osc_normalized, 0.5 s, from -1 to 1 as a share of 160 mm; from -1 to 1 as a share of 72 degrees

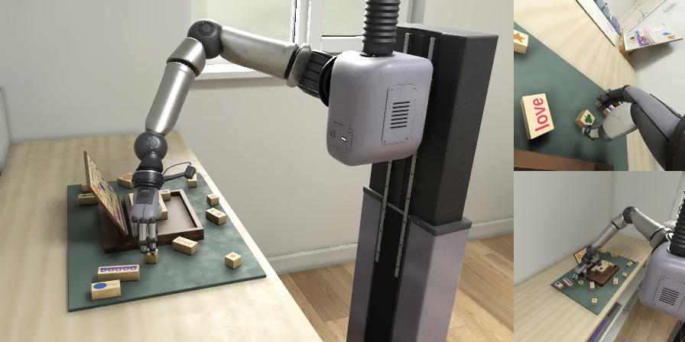R 500 -92 52, 0 0 -100, 43 90 0, 37, tips 13 15 105, 20 64 105, 5 64 105, -8 34 55. Base. Camera 702 812 580, -41 -84 -37, -90 43 3

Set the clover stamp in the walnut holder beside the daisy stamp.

[-0.003, -0.003, -0.097, 0.000, 0.000, 0.000, 0.09, 0.000, 0.000, 0.000, 0.000, 0.000, 0.000, 0.000, 0.000, 0.000, 0.000, 0.000, 0.000, 0.000, 0.000, 0.000]
